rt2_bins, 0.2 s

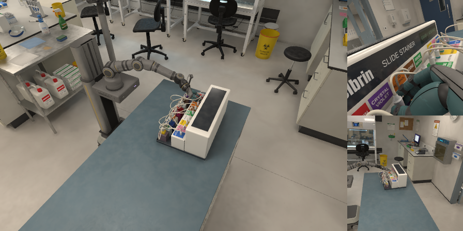R 796 67 1000, 88 23 -42, 26 -96 3, 8, tips 13 28 104, 21 48 105, 6 49 105. Base. Camera 1167 -976 1977, -34 60 -72, 88 48 -1

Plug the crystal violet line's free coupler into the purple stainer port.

0 128 128 128 128 128 128 255 128 124 129 128 131 129 128 131 129 128 128 128
